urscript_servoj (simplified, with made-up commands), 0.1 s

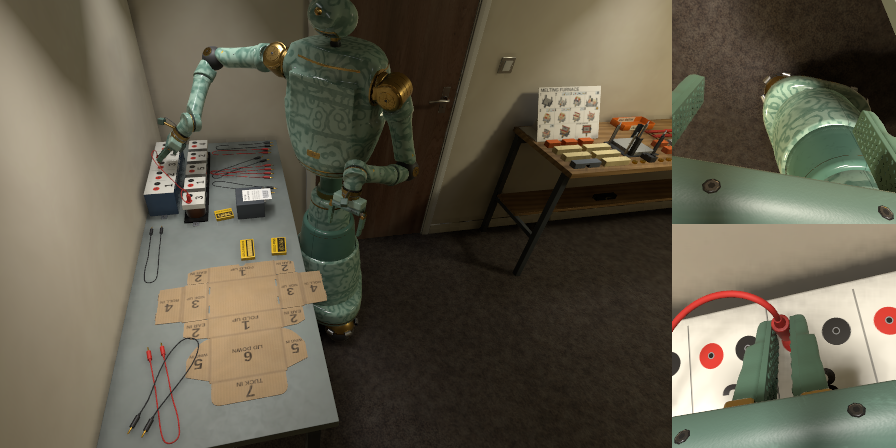R joints 42 83 -80 100 30 -56 123, 399 -589 157, 50 -48 -72, -70 -71 -2, 11. L joints -14 15 -9 132 55 -127 63, 283 237 121, 19 0 -98, 0 -100 1, 110. Torso joints 480. Base. Camera 1256 755 1036, -67 -38 -64, -53 84 6
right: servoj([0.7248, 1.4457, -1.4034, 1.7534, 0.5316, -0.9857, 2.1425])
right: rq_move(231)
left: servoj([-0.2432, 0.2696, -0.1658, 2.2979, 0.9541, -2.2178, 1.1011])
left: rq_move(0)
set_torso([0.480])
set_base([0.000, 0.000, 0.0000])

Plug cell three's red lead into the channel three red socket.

right: servoj([0.7124, 1.4398, -1.4081, 1.7350, 0.5096, -0.9661, 2.1531])
right: rq_move(255)
